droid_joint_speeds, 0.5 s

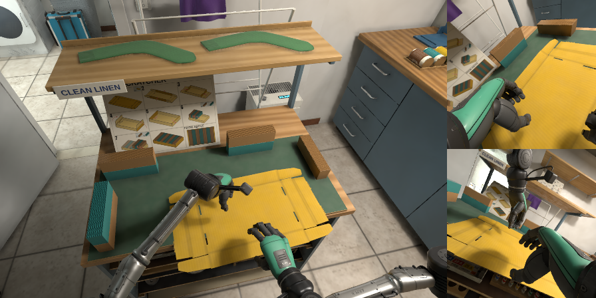R joints 61 35 -94 128 -18 -84 99, 437 17 935, 54 20 -82, 83 0 55, 60, tips 15 9 124, 21 84 126, 4 84 125, -12 85 122, -28 87 109. L joints 74 35 -69 86 66 -64 29, 583 66 950, -15 -12 -98, -92 39 9, 35, tips 15 -22 124, 21 -72 125, 4 -72 125, -12 -72 121, -28 -74 109. Torso joints 279. Base. Camera 183 163 1643, 66 -14 -74, -20 -98 1

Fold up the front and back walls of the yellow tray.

[-0.21, 0.25, -0.40, -0.10, -1.01, 0.12, 0.40, 0.51, 0.000, 0.013, 0.000, 0.000, -0.010, 0.000, 0.000, -0.014, 0.000, 0.000, -0.014, 0.000, 0.001, -0.012, 0.000, -0.39, 0.14, -0.06, 0.46, -0.85, 0.61, 0.58, 0.38, 0.000, 0.024, 0.000, 0.000, -0.025, 0.000, 0.001, -0.025, 0.001, 0.000, -0.026, 0.000, 0.000, -0.025, 0.000, 0.001, 0.000, 0.000, 0.000]
